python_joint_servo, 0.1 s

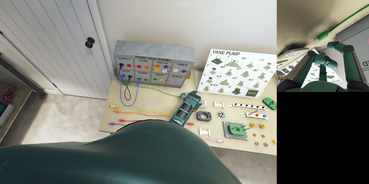R joints 21 20 65 -10 -65 -40, 605 -172 888, 79 4 -62, 52 48 70, 35, tips 0 30 106, 20 12 152, -21 12 152. Torso joints 811. Base. Head 18 61. Camera 93 21 1688, 47 16 -87, 32 -95 0
arm.servo_j([0.369, 0.352, 1.135, -0.183, -1.132, -0.704])
arm.gripper.move(0.035)
arm.move_thumb(0.000, 0.030, 0.106)
arm.move_index(0.020, 0.012, 0.152)
arm.move_middle(-0.021, 0.012, 0.152)
torso.move(0.811)
base.move(0.000, 0.000, 0.000)
head.move(0.321, 1.057)

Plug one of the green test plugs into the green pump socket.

arm.servo_j([0.340, 0.349, 1.150, -0.206, -1.186, -0.569])
arm.move_thumb(0.000, 0.030, 0.107)
arm.move_index(0.021, 0.012, 0.152)
head.move(0.319, 1.056)
